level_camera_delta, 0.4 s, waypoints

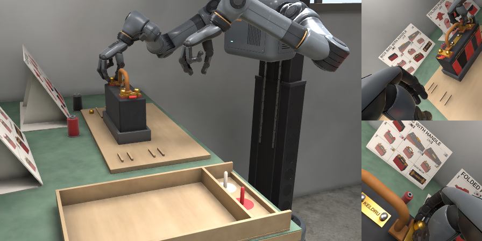R -251 325 1450, 0 100 2, -91 1 -40, 14, tips 16 31 124, 25 62 125, 6 62 125, -14 42 57. L 50 232 1156, 1 100 0, 100 -1 3, 22, tips 17 -27 124, 25 -66 125, 6 -66 125, -13 -41 66. Base. Camera 519, 0 32 95, 100 -1 0

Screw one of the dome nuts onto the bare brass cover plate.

R499500502499393499504t500498500i500501499m500503500r500500500 L499499502500500500501t500500500i500500499m500500500r500500500
